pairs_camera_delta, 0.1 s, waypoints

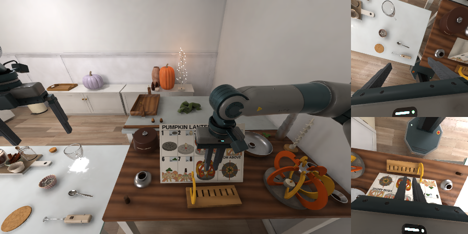R 128 177 449, 1 82 57, -100 2 0, 19. L -443 59 417, -1 82 57, 91 -23 34, 128. Base. Camera 636, 0 -83 -56

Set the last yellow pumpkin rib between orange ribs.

R: position x=-58 y=+39 z=+13 rotation rx=-0.2 ry=-1.4 rz=-0.3 | L: position x=+1 y=+0 z=+0 rotation rx=+0.0 ry=+0.3 rz=+0.1 | base forward=+0 left=+0 turn_left=+0.0
